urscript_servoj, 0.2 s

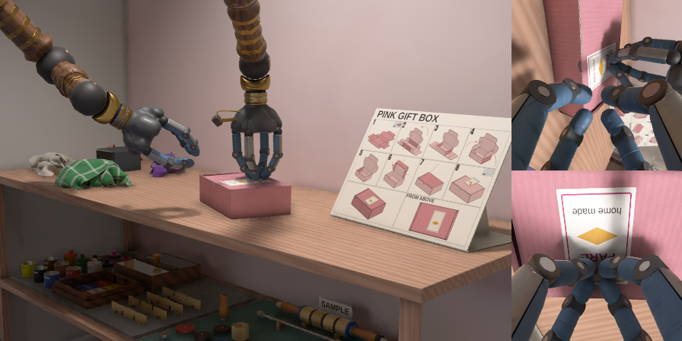R joints 25 85 -124 73 93 -55 13, 773 -175 95, 3 -1 -100, 81 58 2, 14, tips 0 -17 179, 16 0 179, 0 17 179, -17 0 179. L joints 20 50 -117 110 -15 -87 -39, 591 -133 148, 84 -17 -52, 50 62 60, 22, tips 0 21 179, 21 0 179, 0 -21 179, -21 0 179. Torso joints 493. Base. Camera -233 -1665 373, 55 82 -15, 83 -56 0
servoj([0.4427, 1.4834, -2.1634, 1.2792, 1.6212, -0.9590, 0.2345]) # right
rq_move(237) # right
set_thumb([0.000, -0.017, 0.179]) # right
set_index([0.016, 0.000, 0.179]) # right
set_middle([0.000, 0.017, 0.179]) # right
set_ring([-0.017, 0.000, 0.179]) # right
servoj([0.3511, 0.8779, -2.0335, 1.9133, -0.2695, -1.5209, -0.6867]) # left
rq_move(226) # left
set_thumb([0.000, 0.021, 0.179]) # left
set_index([0.021, 0.000, 0.179]) # left
set_middle([0.000, -0.021, 0.179]) # left
set_ring([-0.021, 0.000, 0.179]) # left
set_torso([0.493])
set_base([0.000, 0.000, 0.0000])

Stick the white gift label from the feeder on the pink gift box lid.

servoj([0.4666, 1.5090, -2.1652, 1.3551, 1.5980, -0.9569, 0.2866]) # right
set_index([0.017, 0.000, 0.179]) # right
set_middle([0.000, 0.016, 0.179]) # right
set_ring([-0.016, 0.000, 0.179]) # right
servoj([0.3510, 0.8778, -2.0341, 1.9162, -0.2711, -1.5241, -0.6870]) # left
set_index([0.022, 0.000, 0.179]) # left
set_base([0.000, 0.000, 0.0003])
